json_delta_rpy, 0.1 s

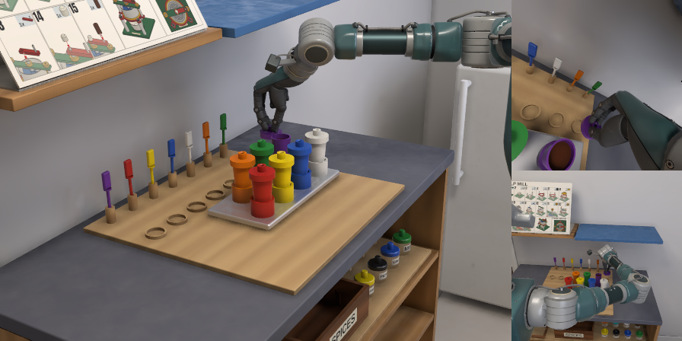R 673 -324 106, 4 -2 -100, 96 -26 5, 6, tips 15 36 124, 24 54 125, 6 59 126, -10 41 56, -22 41 51. Base. Camera -54 961 613, 47 -79 -38, -86 -50 -2

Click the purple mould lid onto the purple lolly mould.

{"arm": {"position": {"x": -9.5, "y": 8.3, "z": 10.9}, "rotation": {"roll": -0.1, "pitch": -0.1, "yaw": 3.9}, "grip": 0.00}}
